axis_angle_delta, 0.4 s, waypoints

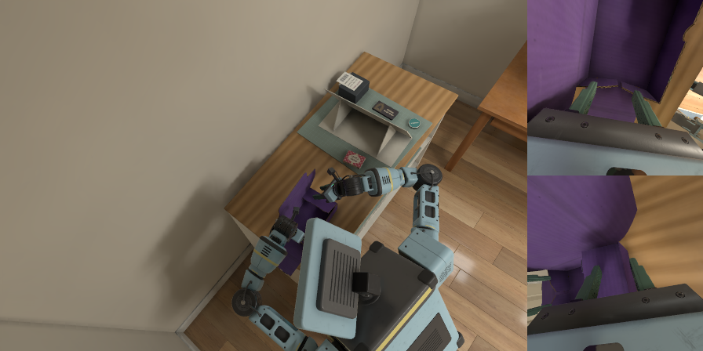R 549 -226 96, 60 31 -74, 17 -95 -26, 50. L 501 -13 77, 5 -15 -99, -98 -18 -2, 63. Base. Camera 122 207 1562, 41 -20 -89, -68 -72 -16

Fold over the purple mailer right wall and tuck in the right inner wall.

right position: 0.1 0.6 -1.2; rotation: 0.95 0.19 0.23 2.5; gripper: 4.7
left position: 0.1 0.2 -1.3; rotation: 0.45 0.87 0.19 1.3; gripper: 6.5
